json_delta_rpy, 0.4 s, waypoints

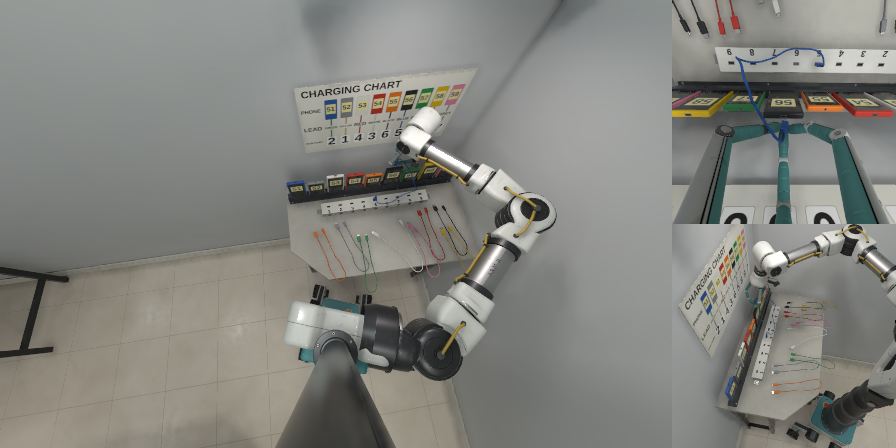R 689 -117 202, 21 9 -97, 15 98 12, 4, tips 0 -11 199, 6 8 199, -4 1 197. Base. Camera 39 4 1077, 35 7 -93, 20 -98 0

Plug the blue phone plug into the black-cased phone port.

{"arm": {"position": {"x": -0.6, "y": -4.5, "z": -2.5}, "rotation": {"roll": 3.7, "pitch": 5.5, "yaw": 6.2}, "grip": 0.00, "thumb": {"thumb_x": 0.0, "thumb_y": 9.1, "thumb_z": -3.0}, "index": {"index_x": -10.8, "index_y": -11.1, "index_z": -5.1}, "middle": {"middle_x": 6.5, "middle_y": -3.0, "middle_z": -2.3}}, "base": {"forward": 0.1, "left": -0.4, "turn_left": 0.0}}
